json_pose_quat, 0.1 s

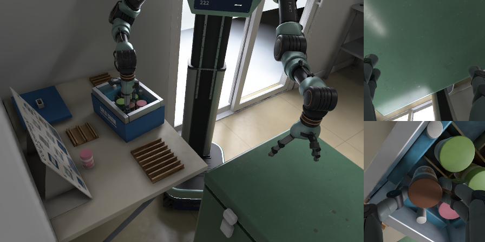R 315 -367 976, 0 0 -100, -100 4 0, 39, tips 0 -29 145, 12 27 146, -12 28 147. L 656 237 1086, 0 0 -100, 0 -100 0, 126, tips 0 75 145, 12 -74 147, -12 -74 147. Base. Camera 1339 -184 1806, -75 4 -66, -1 100 7
{"right": {"position": [0.315, -0.367, 0.976], "rotation": [0.001, -0.693, 0.721, 0.001], "gripper": 0.039, "thumb": [0.000, -0.029, 0.145], "index": [0.012, 0.027, 0.146], "middle": [-0.012, 0.028, 0.147]}, "left": {"position": [0.656, 0.237, 1.086], "rotation": [0.001, -1.000, 0.000, 0.001], "gripper": 0.126, "thumb": [0.000, 0.075, 0.145], "index": [0.012, -0.074, 0.147], "middle": [-0.012, -0.074, 0.147]}, "base": [0.000, 0.000, 0.000]}

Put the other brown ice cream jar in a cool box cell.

{"right": {"position": [0.315, -0.367, 0.963], "rotation": [0.001, -0.693, 0.721, -0.001], "gripper": 0.024, "thumb": [0.000, -0.015, 0.141], "index": [0.012, 0.017, 0.144], "middle": [-0.012, 0.017, 0.144]}}
